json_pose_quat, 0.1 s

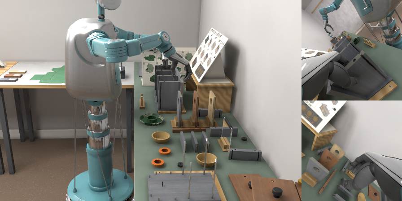R 462 -311 304, 0 0 -100, 100 1 0, 35, tips 15 21 125, 22 72 125, 4 72 125. L 442 343 158, 2 -12 -99, 0 99 -12, 18, tips 16 -30 124, 21 -63 125, 5 -63 125. Base. Camera 247 -1875 788, 4 93 -36, 100 -4 2
{"right": {"position": [0.462, -0.311, 0.304], "rotation": [0.002, 0.704, 0.710, -0.001], "gripper": 0.035, "thumb": [0.015, 0.021, 0.125], "index": [0.022, 0.072, 0.125], "middle": [0.004, 0.072, 0.125]}, "left": {"position": [0.442, 0.343, 0.158], "rotation": [0.011, 0.000, 0.998, -0.058], "gripper": 0.018, "thumb": [0.016, -0.030, 0.124], "index": [0.021, -0.063, 0.125], "middle": [0.005, -0.063, 0.125]}, "base": [0.000, 0.000, 0.000]}

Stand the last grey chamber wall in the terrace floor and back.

{"right": {"gripper": 0.036, "thumb": [0.015, 0.022, 0.125]}, "left": {"gripper": 0.034, "thumb": [0.016, -0.021, 0.124], "index": [0.021, -0.071, 0.125], "middle": [0.005, -0.072, 0.125]}}
